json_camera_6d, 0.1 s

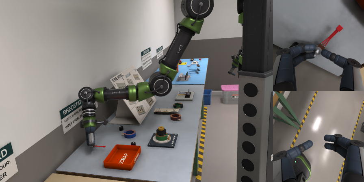R 748 -123 1857, 20 69 70, 93 -35 8, 27, tips 0 -23 130, 12 21 131, -12 21 131. L -212 259 1167, 0 95 30, 24 29 -93, 13, tips 0 15 128, 12 -16 131, -12 -14 130. Base. Camera 572, -9 -96 -28
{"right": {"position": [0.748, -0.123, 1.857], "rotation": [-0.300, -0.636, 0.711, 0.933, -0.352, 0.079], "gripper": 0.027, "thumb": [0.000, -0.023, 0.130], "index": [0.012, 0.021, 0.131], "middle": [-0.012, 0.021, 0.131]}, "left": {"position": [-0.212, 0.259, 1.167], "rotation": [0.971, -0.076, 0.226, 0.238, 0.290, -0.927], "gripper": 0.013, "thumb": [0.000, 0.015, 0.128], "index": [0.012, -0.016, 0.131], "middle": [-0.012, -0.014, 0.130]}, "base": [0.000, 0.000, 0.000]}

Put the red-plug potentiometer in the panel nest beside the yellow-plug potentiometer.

{"right": {"position": [0.748, -0.122, 1.857], "rotation": [-0.300, -0.636, 0.711, 0.933, -0.351, 0.080], "gripper": 0.027, "thumb": [0.000, -0.023, 0.130], "index": [0.012, 0.021, 0.131], "middle": [-0.012, 0.022, 0.131]}, "left": {"position": [-0.170, 0.220, 1.197], "rotation": [0.995, 0.058, 0.081, 0.059, 0.310, -0.949], "gripper": 0.001, "thumb": [0.000, 0.011, 0.127], "index": [0.012, -0.009, 0.127], "middle": [-0.012, -0.010, 0.128]}, "base": [0.000, 0.000, 0.000]}
